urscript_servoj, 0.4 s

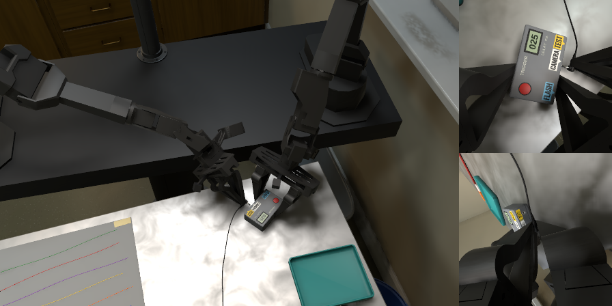R joints 72 50 61 -46 31 -25, 339 159 20, 56 52 -64, -50 -40 -77, 6. L joints 37 5 132 28 14 143, 361 214 13, 34 -40 -85, -75 -66 0, 49. Camera 808 79 861, -58 7 -81, 17 98 -3
servoj([1.2651, 0.8681, 1.0706, -0.8115, 0.5464, -0.4367]) # right
rq_move(233) # right
servoj([0.6455, 0.0812, 2.3009, 0.4877, 0.2434, 2.4883]) # left
rq_move(65) # left

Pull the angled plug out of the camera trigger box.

servoj([1.2782, 0.8570, 1.0850, -0.8033, 0.5640, -0.4363]) # right
rq_move(250) # right
servoj([0.6457, 0.0813, 2.2996, 0.4810, 0.2464, 2.4942]) # left
rq_move(83) # left
